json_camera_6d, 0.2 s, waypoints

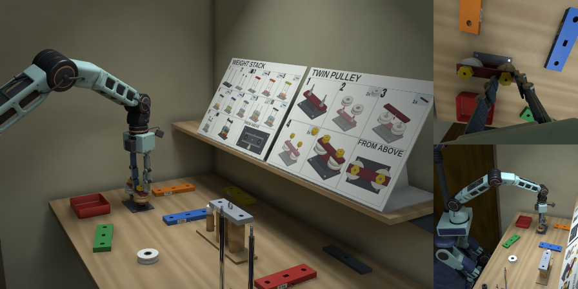R -259 136 1627, 0 97 25, 80 15 -58, 41. Camera 628, 0 -97 -25
{"arm": {"position": [-0.259, 0.136, 1.627], "rotation": [0.596, -0.206, 0.776, 0.803, 0.148, -0.577], "gripper": 0.041}}

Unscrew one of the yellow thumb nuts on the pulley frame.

{"arm": {"position": [-0.260, 0.135, 1.628], "rotation": [0.789, -0.154, 0.595, 0.615, 0.191, -0.765], "gripper": 0.041}}
